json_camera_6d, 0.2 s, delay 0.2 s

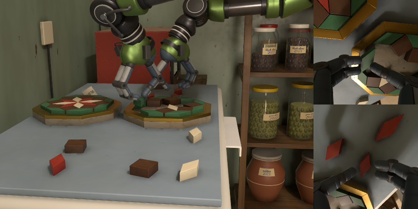R 54 -44 1134, 2 97 24, 90 -12 43, 33, tips 0 -26 130, 12 24 131, -12 24 131. L -42 -13 939, 2 97 24, 80 -16 58, 15, tips 0 16 129, 12 -15 131, -12 -15 130. Base. Camera 273, -2 -97 -24
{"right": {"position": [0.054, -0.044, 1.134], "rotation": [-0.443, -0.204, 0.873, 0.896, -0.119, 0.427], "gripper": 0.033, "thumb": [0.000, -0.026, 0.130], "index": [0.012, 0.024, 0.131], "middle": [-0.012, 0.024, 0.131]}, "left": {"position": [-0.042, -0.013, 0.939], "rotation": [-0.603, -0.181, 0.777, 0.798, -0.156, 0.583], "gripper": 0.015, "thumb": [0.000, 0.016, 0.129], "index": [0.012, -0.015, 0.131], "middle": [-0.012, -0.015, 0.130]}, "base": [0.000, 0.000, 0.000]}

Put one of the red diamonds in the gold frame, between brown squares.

{"right": {"position": [0.055, -0.038, 1.136], "rotation": [-0.443, -0.204, 0.873, 0.897, -0.119, 0.427], "gripper": 0.026, "thumb": [0.000, -0.022, 0.130], "index": [0.012, 0.020, 0.131], "middle": [-0.012, 0.021, 0.131]}, "left": {"position": [-0.043, -0.011, 0.938], "rotation": [-0.595, -0.182, 0.783, 0.803, -0.155, 0.575], "gripper": 0.000, "thumb": [0.000, 0.011, 0.127], "index": [0.012, -0.011, 0.129], "middle": [-0.012, -0.012, 0.129]}, "base": [0.000, 0.000, 0.000]}
